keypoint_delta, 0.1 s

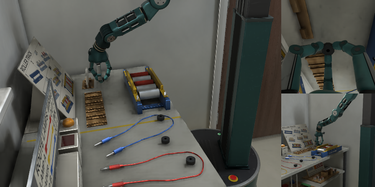R -221 550 1230, 0 100 0, 90 0 -44, 24, tips 0 -20 152, 17 10 152, -18 10 152. Base. Camera 603, -2 46 89, 100 5 0

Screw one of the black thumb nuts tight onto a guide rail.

R518494505490496493463501507t500510496i488493494m512493494 B500500500
